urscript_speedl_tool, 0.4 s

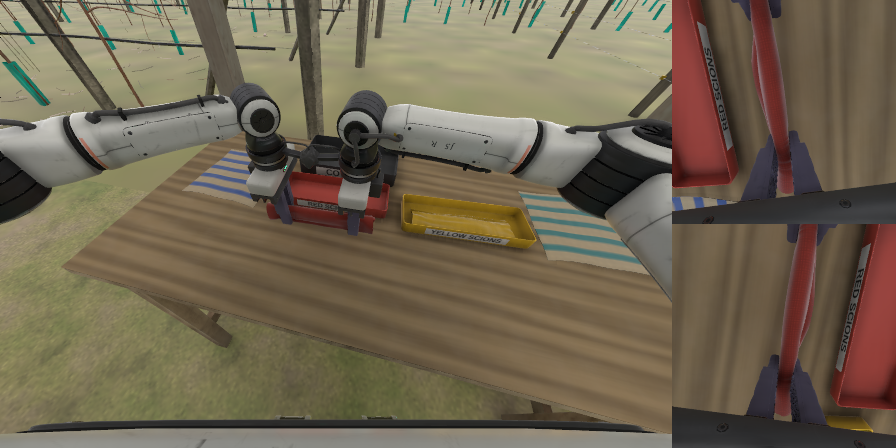R 42 399 343, 2 100 10, 22 -10 97, 15. L -116 400 378, 2 100 10, -21 10 -97, 15. Base. Head 0 49. Camera 471, 0 75 66, 100 0 0

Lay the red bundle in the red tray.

speedl(in_tool([-0.005, 0.177, 0.008, -0.26, 0.00, 0.00]), a=5) # right
rq_move(240) # right
speedl(in_tool([0.004, -0.176, 0.007, 0.26, 0.00, -0.01]), a=5) # left
rq_move(239) # left
set_base([0.000, 0.000, 0.000])
set_head([0.00, 0.00])
